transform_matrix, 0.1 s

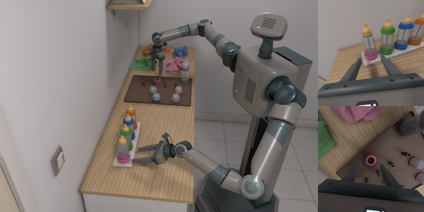R 334 -769 90, 0 1 -100, -28 96 1, 72. L 724 0 59, 72 -56 -42, -62 -79 -1, 76. Base. Camera 1009 1047 1111, -29 -77 -57, -94 35 1
right matrix: -0.960 -0.281 -0.001 0.334 -0.281 0.960 0.006 -0.769 -0.001 0.006 -1.000 0.090; gripper: 0.072
left matrix: 0.327 -0.616 0.717 0.724 -0.265 -0.788 -0.556 0.000 0.907 -0.008 -0.421 0.059; gripper: 0.076
base: 0.000 0.000 0.000

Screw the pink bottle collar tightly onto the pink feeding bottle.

right matrix: -0.947 -0.321 -0.005 0.333 -0.321 0.947 -0.001 -0.770 0.005 0.000 -1.000 0.080
left matrix: 0.327 -0.616 0.717 0.724 -0.264 -0.788 -0.556 0.000 0.908 -0.007 -0.420 0.059
